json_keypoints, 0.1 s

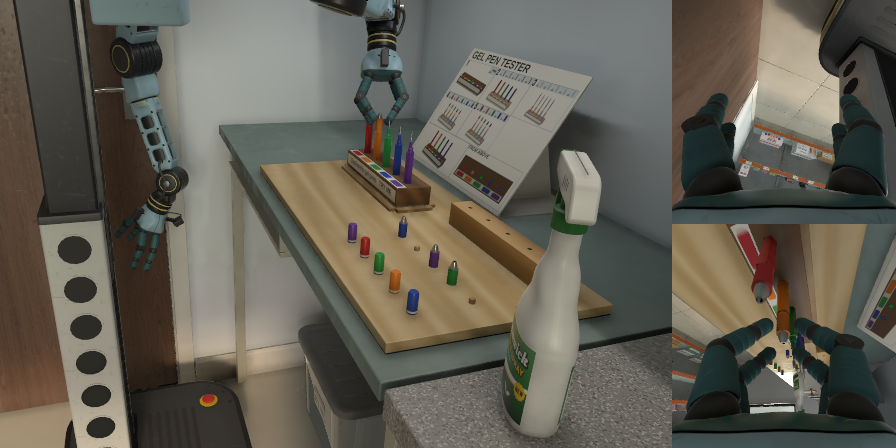R 488 -90 1062, -11 -40 -91, 96 -28 1, 21, tips 18 -18 131, 19 18 131, -19 17 131, -19 -17 130. L -20 284 642, -51 8 -86, 27 -93 -25, 112, tips 19 66 131, 19 -66 131, -19 -66 131, -19 66 131. Base. Camera 15 -1149 1323, 32 86 -40, 94 -32 5
{"right": {"points": [501.4, -41.5, 1171.3, 468.6, -84.2, 1062.1, 507.5, -95.6, 1062.4], "thumb": [18.4, -18.5, 130.8], "index": [18.6, 18.3, 131.1], "middle": [-18.6, 17.4, 130.7], "ring": [-18.6, -17.2, 130.5]}, "left": {"points": [40.5, 273.9, 745.3, -2.7, 222.6, 626.0, -37.6, 345.3, 658.5], "thumb": [18.6, 66.1, 131.1], "index": [18.6, -66.1, 131.0], "middle": [-18.6, -66.1, 131.0], "ring": [-18.6, 66.1, 131.0]}, "base": [0.0, 0.0, 0.000]}

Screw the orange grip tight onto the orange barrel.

{"right": {"points": [477.4, -42.0, 1171.2, 475.4, -96.6, 1062.5, 513.2, -83.0, 1062.4], "thumb": [18.4, -18.9, 130.9], "index": [18.6, 18.8, 131.0], "middle": [-18.6, 17.3, 130.6], "ring": [-18.6, -16.8, 130.5]}, "left": {"points": [40.7, 273.6, 745.4, -2.5, 222.5, 626.0, -37.5, 345.2, 658.7]}, "base": [0.0, 0.1, 0.000]}
